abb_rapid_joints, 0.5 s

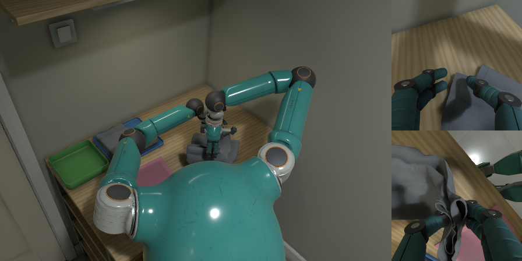R joints 130 75 -90 137 111 -76 -73, 333 -147 925, -8 2 -100, -93 36 8, 0, tips 0 -10 145, 12 4 147, -12 5 147. L joints 104 8 -66 60 -96 50 -115, 519 -296 849, 7 -67 -74, -100 1 -10, 29, tips 0 23 145, 12 -23 147, -12 -23 147. Torso joints 394. Base. Camera -436 239 1820, 68 -28 -67, -35 -94 4
T_ROB_R: MoveAbsJ [129.8,75.0,-90.3,136.6,110.6,-76.2,-73.4], vmax, fine, tool0;
T_ROB_R: g_MoveTo 0.0;
T_ROB_R: Set_thumb [0.0,-9.7,145.4];
T_ROB_R: Set_index [11.5,4.4,147.0];
T_ROB_R: Set_middle [-11.5,4.7,147.2];
T_ROB_L: MoveAbsJ [104.0,8.0,-65.8,60.0,-96.5,50.3,-114.5], vmax, fine, tool0;
T_ROB_L: g_MoveTo 29.0;
T_ROB_L: Set_thumb [0.0,23.5,145.1];
T_ROB_L: Set_index [11.5,-22.8,146.6];
T_ROB_L: Set_middle [-11.5,-22.5,146.6];
Set_torso [394.5];
Set_base [0.0,0.0,0.0];

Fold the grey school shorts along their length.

T_ROB_R: MoveAbsJ [129.8,75.1,-90.3,136.8,110.6,-76.2,-73.4], vmax, fine, tool0;
T_ROB_R: g_MoveTo 0.4;
T_ROB_R: Set_thumb [0.0,15.6,130.7];
T_ROB_R: Set_index [11.5,-15.6,136.0];
T_ROB_R: Set_middle [-11.5,-15.8,135.9];
T_ROB_L: MoveAbsJ [103.6,7.2,-65.3,58.0,-94.6,50.4,-122.4], vmax, fine, tool0;
T_ROB_L: g_MoveTo 29.6;
T_ROB_L: Set_thumb [0.0,23.8,145.2];
T_ROB_L: Set_index [11.5,-23.4,146.5];
T_ROB_L: Set_middle [-11.5,-22.5,146.5];
